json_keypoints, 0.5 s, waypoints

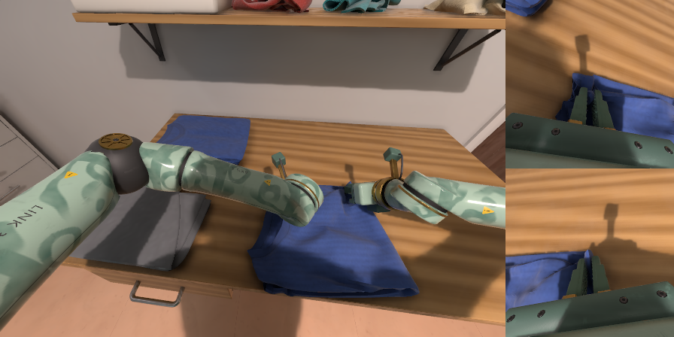R 555 -284 794, 67 7 -74, 11 -99 1, 10. L 554 -84 782, 66 -3 -75, 0 -100 5, 10. Base. Head 0 45. Camera 226 0 1206, 71 0 -70, 0 -100 0
{"right": {"points": [475.3, -291.9, 883.4, 553.6, -269.0, 794.1, 556.8, -298.7, 794.3]}, "left": {"points": [475.3, -79.6, 872.2, 554.5, -98.8, 782.7, 554.4, -68.5, 781.3]}, "base": [0.0, 0.0, 0.000], "head": [-0.001, 0.782]}

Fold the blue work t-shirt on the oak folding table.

{"right": {"points": [476.0, -292.3, 882.8, 554.5, -271.4, 793.5, 557.2, -296.9, 793.6]}, "left": {"points": [475.6, -82.9, 868.4, 553.9, -99.9, 778.1, 553.9, -74.9, 776.9]}}
